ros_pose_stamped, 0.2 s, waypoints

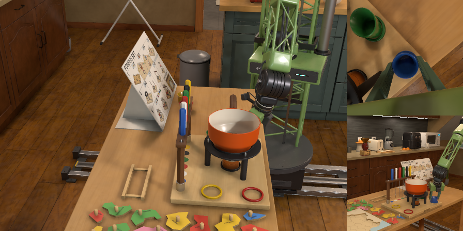R 857 56 49, -6 -29 -95, -98 21 0, 57. Base. Camera 2196 350 885, -80 -35 -49, -40 92 0
pose: {position: {x: 0.8567, y: 0.0565, z: 0.0494}, orientation: {x: 0.621, y: -0.769, z: 0.095, w: 0.118}}
gripper: {position: 0.0565}
base: {forward: 0.0000, left: 0.0000, turn_left: 0.000}

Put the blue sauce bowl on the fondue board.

pose: {position: {x: 0.8574, y: 0.0567, z: 0.0499}, orientation: {x: 0.621, y: -0.769, z: 0.095, w: 0.118}}
gripper: {position: 0.0664}
base: {forward: -0.0002, left: 0.0006, turn_left: 0.000}
